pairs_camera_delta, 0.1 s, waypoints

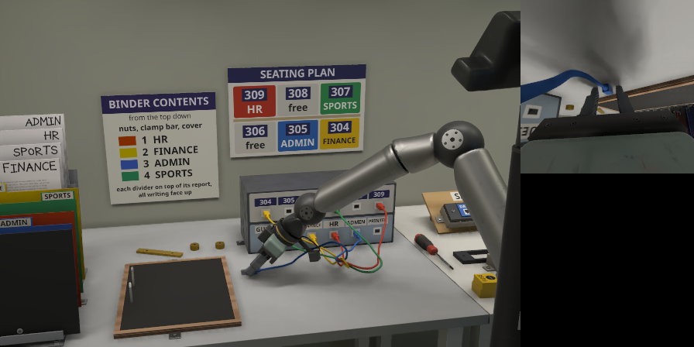R -18 237 1379, -61 69 40, -30 26 -92, 32. Camera 625, -1 -96 -27

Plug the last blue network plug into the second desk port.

position x=+0 y=-1 z=+0 rotation rx=+0.0 ry=+0.1 rz=-0.1
